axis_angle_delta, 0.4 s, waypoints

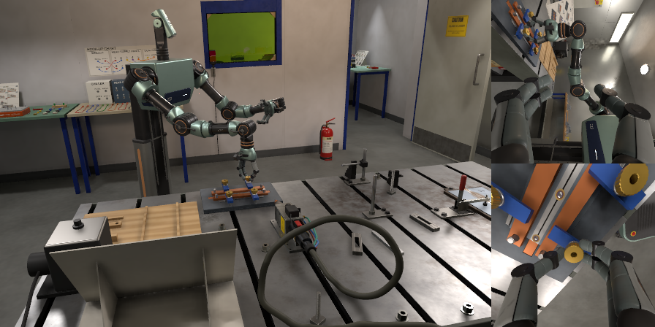R 642 -194 73, 0 0 -100, -97 24 0, 20, tips 0 -19 145, 12 16 146, -12 18 147. L 545 145 295, -6 -100 -4, -7 -3 100, 64, tips 0 41 146, 12 -40 147, -12 -40 147. Base. Camera 1370 -1574 707, -44 83 -34, 89 46 -4

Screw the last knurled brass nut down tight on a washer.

right position: 0.1 -0.1 -0.1; rotation: 0.01 0.00 -1.00 47.5; gripper: 0.5; thumb: 0.0 2.3 -1.0; index: 0.0 -1.8 -0.7; middle: 0.0 -2.1 -0.9
left position: 0.1 -0.1 0.0; rotation: 0.94 0.35 -0.05 0.1; gripper: 6.4; thumb: 0.0 -0.1 0.0; index: 0.0 0.0 0.0; middle: 0.0 0.0 0.0
base: 0.0 -0.1 0.0
